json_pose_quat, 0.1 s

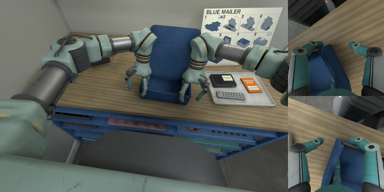R 486 -157 904, -35 0 -94, 20 98 -8, 75, tips 0 -45 146, 39 23 147, -37 27 147. L 503 88 900, -34 10 -93, 3 100 9, 76, tips 0 46 146, 39 -23 146, -39 -27 147. Base. Head 7 55. Camera 99 9 1430, 57 7 -82, 13 -99 0
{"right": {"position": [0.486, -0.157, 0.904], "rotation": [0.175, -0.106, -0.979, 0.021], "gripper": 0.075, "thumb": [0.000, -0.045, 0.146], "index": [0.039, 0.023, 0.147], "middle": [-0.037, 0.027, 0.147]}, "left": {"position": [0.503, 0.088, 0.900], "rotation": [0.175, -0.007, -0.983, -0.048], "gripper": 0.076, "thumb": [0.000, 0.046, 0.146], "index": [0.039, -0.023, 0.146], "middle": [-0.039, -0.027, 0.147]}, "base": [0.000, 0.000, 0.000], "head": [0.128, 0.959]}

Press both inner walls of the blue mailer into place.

{"right": {"position": [0.485, -0.165, 0.910], "rotation": [0.184, -0.118, -0.975, 0.043], "gripper": 0.072, "middle": [-0.042, 0.009, 0.146]}, "left": {"position": [0.503, 0.092, 0.900], "rotation": [0.179, 0.022, -0.982, -0.060], "gripper": 0.061, "middle": [-0.036, -0.009, 0.145]}, "head": [0.130, 0.958]}
